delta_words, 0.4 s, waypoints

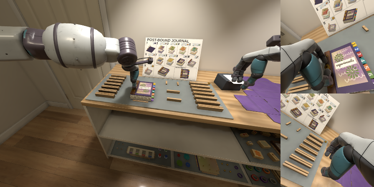R 449 241 401, 0 100 0, 19 0 98, 40, tips 22 28 153, 30 88 154, 6 88 154. L -34 349 542, 1 100 -4, 2 -4 -100, 11, tips 25 -36 133, 26 -80 135, 9 -54 92. Base. Camera 414, 0 61 79, 100 0 0

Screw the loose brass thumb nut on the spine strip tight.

R down 1 open 1t500500500i500500500m500500500 L right 1 down 4 near 2 ccw 53 close 1t500500500i500500500m500500500 B500500500
